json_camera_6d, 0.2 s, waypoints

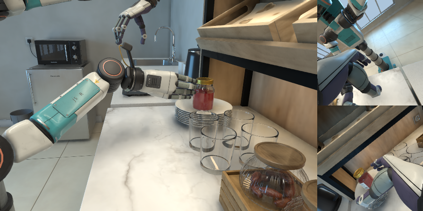R 59 -77 682, 50 -2 87, 85 18 -49, 93, tips 15 -10 122, 21 103 119, 4 105 123, -13 106 120, -28 101 98. L -102 -234 778, -2 94 34, 92 -11 38, 76, tips 15 -2 122, 21 -92 122, 4 -93 123, -12 -93 119, -28 -92 103. Camera 1204, 1 -95 -32
{"right": {"position": [0.059, -0.077, 0.682], "rotation": [0.145, -0.984, -0.101, 0.855, 0.176, -0.488], "gripper": 0.093, "thumb": [0.015, -0.010, 0.122], "index": [0.021, 0.103, 0.119], "middle": [0.004, 0.105, 0.123], "ring": [-0.013, 0.106, 0.120], "little": [-0.028, 0.101, 0.098]}, "left": {"position": [-0.102, -0.234, 0.778], "rotation": [-0.399, -0.322, 0.859, 0.917, -0.115, 0.383], "gripper": 0.076, "thumb": [0.015, -0.002, 0.122], "index": [0.021, -0.092, 0.122], "middle": [0.004, -0.093, 0.123], "ring": [-0.012, -0.093, 0.119], "little": [-0.028, -0.092, 0.103]}}

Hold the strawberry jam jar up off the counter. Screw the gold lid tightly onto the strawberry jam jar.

{"right": {"position": [0.060, -0.077, 0.682], "rotation": [0.142, -0.984, -0.104, 0.857, 0.175, -0.485], "gripper": 0.093, "thumb": [0.015, -0.010, 0.122], "index": [0.021, 0.103, 0.119], "middle": [0.004, 0.105, 0.123], "ring": [-0.012, 0.105, 0.120], "little": [-0.028, 0.102, 0.099]}, "left": {"position": [-0.100, -0.233, 0.778], "rotation": [-0.399, -0.322, 0.858, 0.916, -0.114, 0.383], "gripper": 0.076, "thumb": [0.016, -0.001, 0.122], "index": [0.021, -0.092, 0.123], "middle": [0.003, -0.094, 0.123], "ring": [-0.013, -0.093, 0.119], "little": [-0.028, -0.092, 0.103]}}
